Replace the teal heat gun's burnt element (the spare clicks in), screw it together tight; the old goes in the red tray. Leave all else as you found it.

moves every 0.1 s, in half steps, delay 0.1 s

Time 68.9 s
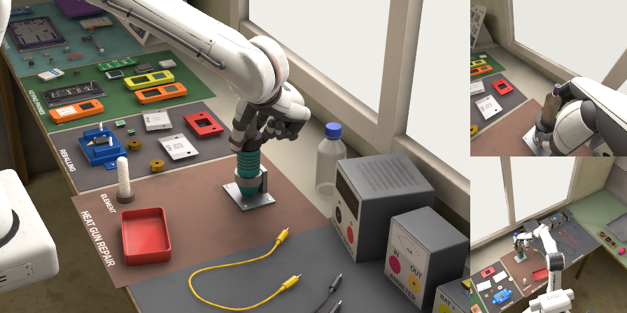C531 R506678558469592526565500576043t521533676i534597678m509598678r486557591l470556582e415575515

R499498499501496501500r500500496
R500498500501482501500r500501496l500501497
R500498500500470500500r499501496l500501497
R499498501500462500500
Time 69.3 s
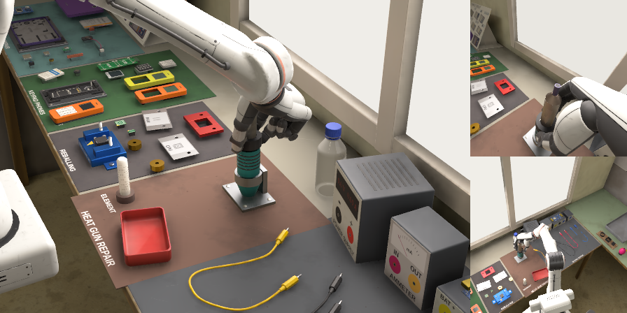C531 R506678558468591525560500580043t523533677i534597678m508597678r486557586l470557578e417576515

R497498503500460500500t500539487r499501496l500501497
R497496503500460503500
R497498503500458503500t498539487r500502497l500501497
R497498503499458501500
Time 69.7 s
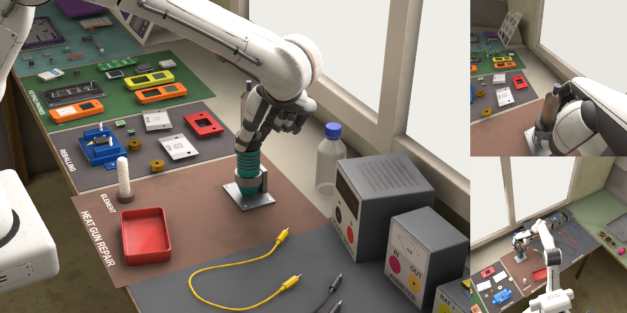C531 R506678558463592515536500593042t525533677i534597678m508596677r486558581l469559574e427581516

R497498503499458501500
R497498503499460501500r499502499
R497498503500460503500
R497498503500460503500
